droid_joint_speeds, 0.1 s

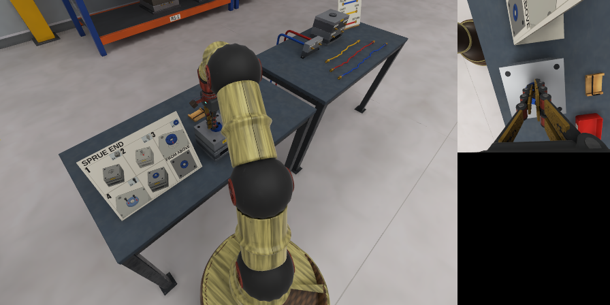R joints 35 26 26 74 0 53 67, 578 -380 167, 1 0 -100, 98 -21 1, 5. Torso joints 245. Camera 29 129 910, 41 -46 -79, -75 -66 0

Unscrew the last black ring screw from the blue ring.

[-0.01, 0.01, 0.00, -0.01, -0.01, 0.00, -2.07, 1.00, 0.000]
